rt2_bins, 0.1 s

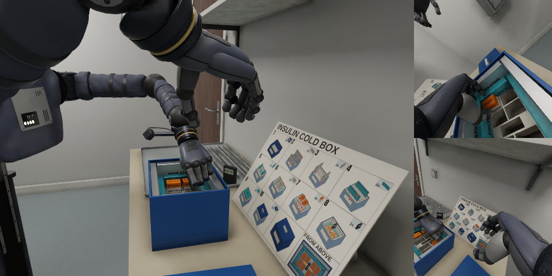R 685 -310 370, -5 47 -88, 78 57 26, 44, tips 15 17 124, 21 76 125, 4 76 125, -13 76 121, -27 79 109. L 619 -73 115, 22 -14 -97, -37 91 -21, 21, tips 14 -22 124, 16 -70 125, 7 -44 66, -10 -42 58, -22 -41 51. Base. Camera 723 -671 435, -12 95 -27, 99 13 2

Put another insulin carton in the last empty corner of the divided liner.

0 128 128 128 128 128 128 140 128 128 128 128 128 128 128 128 128 128 128 128 128 128 128 128 133 138 127 128 134 192 129 128 128 128 128 128 128 128 130 128 129 129 128 128 129 128 128 128
